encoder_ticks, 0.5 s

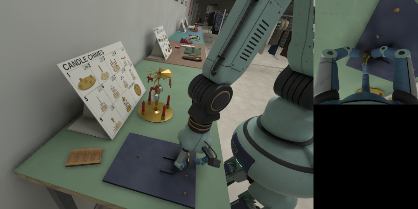R joints -16 19 136 -7 18 37, 306 94 20, 0 0 -100, 97 -24 0, 30, tips 0 -23 133, 20 11 132, -20 12 133. Torso joints 282. Base. Camera 440 390 423, -5 -84 -55, -100 1 8
1863,2262,3594,1965,2254,2471,30,0,-23,133,20,11,132,-20,12,133,282,0,0,2048

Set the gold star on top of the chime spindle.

1863,2286,3594,1955,2230,2488,24,0,-16,132,16,9,132,-16,10,132,282,0,0,2048
